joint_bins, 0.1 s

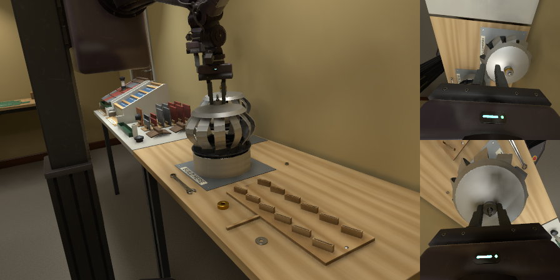R joints 107 7 -114 106 -64 10 133, 383 23 1006, 0 1 -100, -82 57 1, 31. L joints 130 53 -138 96 -74 21 36, 496 358 1088, 0 0 -100, 100 0 0, 22. Torso joints 824. Base. Camera -114 -897 1183, 42 86 -29, 88 -46 -8

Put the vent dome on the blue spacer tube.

127 128 127 128 129 127 128 46 128 128 128 128 128 128 128 50 128 128 128 128
